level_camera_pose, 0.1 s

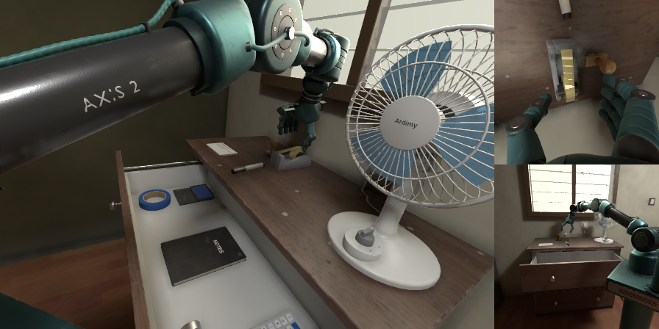R 199 204 767, -1 93 36, -47 -32 82, 82, tips 0 -52 145, 35 48 146, 12 48 146, -12 48 146, -35 48 146. Camera 513, 5 39 92, 99 -12 0
R550551442499593536453468582082t500500500i500500500m500500500r500500500l500500500

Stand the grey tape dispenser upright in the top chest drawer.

R550557441498594534453469583072t500506500i500496500m500496500r500496500l500496500
